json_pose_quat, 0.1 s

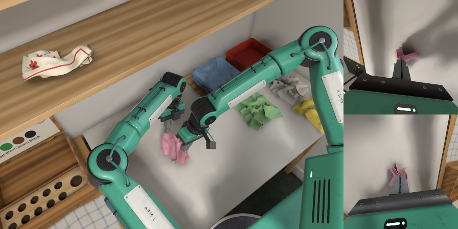R 491 57 126, 6 33 -94, -7 94 33, 3. L 597 69 126, -20 31 -93, 8 -94 -33, 2. Base. Camera 134 279 938, 52 -26 -81, -53 -84 -7
{"right": {"position": [0.491, 0.057, 0.126], "rotation": [0.035, -0.029, 0.985, 0.168], "gripper": 0.003}, "left": {"position": [0.597, 0.069, 0.126], "rotation": [0.162, -0.981, -0.057, 0.092], "gripper": 0.002}, "base": [0.000, 0.000, 0.000]}

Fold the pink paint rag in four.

{"right": {"position": [0.493, 0.017, 0.108], "rotation": [0.033, -0.027, 0.981, 0.188], "gripper": 0.001}, "left": {"position": [0.598, 0.029, 0.109], "rotation": [0.185, -0.977, -0.055, 0.090], "gripper": 0.001}}
